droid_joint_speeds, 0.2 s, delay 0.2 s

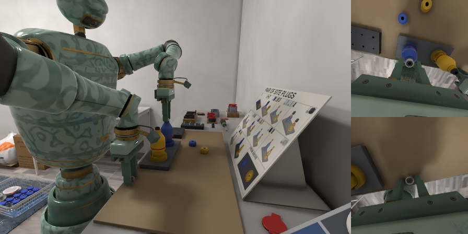R joints 96 50 -112 132 96 -87 111, 356 -191 23, 0 0 -100, 0 -100 0, 31. L joints 122 22 -112 117 126 -82 112, 403 63 144, 0 0 -100, 0 -100 0, 31. Torso joints 271. Camera 572 -614 303, -19 96 -22, 98 19 -1

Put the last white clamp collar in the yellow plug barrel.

[0.00, 0.00, 0.00, 0.00, 0.00, 0.00, 0.00, 1.00, 0.10, 0.01, 0.03, -0.01, 0.14, -0.05, 0.01, 0.72, 0.000]
